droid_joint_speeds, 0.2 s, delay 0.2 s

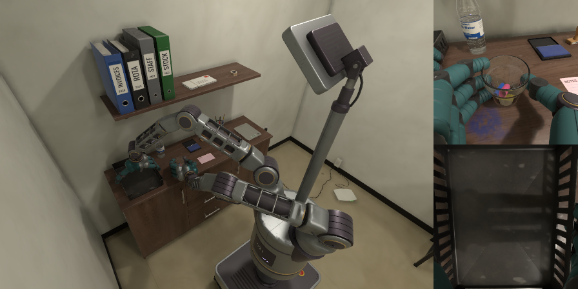R joints 45 41 -9 77 -33 34 153, 519 -924 43, 1 -34 -94, -100 0 -1, 202, tips 0 -148 210, 37 133 224, 0 134 222, -37 145 216. L joints -54 93 19 74 -50 -27 91, 220 -836 51, -18 -92 -35, -98 19 -1, 64, tips 0 47 231, 37 -44 234, 0 -45 234, -37 -41 233. Torso joints 73. Camera 723 282 1263, -46 -61 -65, -81 58 2

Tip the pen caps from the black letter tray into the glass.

[0.00, 0.00, 0.00, 0.00, 0.00, 0.00, 0.00, 0.00, 0.000, 0.000, 0.000, 0.000, 0.000, 0.000, 0.000, 0.000, 0.000, 0.000, 0.000, 0.000, 0.00, 0.00, 0.00, 0.00, 0.00, 0.00, 0.00, 0.76, 0.000, 0.000, 0.000, 0.000, 0.000, 0.000, 0.000, 0.000, 0.000, 0.000, 0.000, 0.000, 0.000]
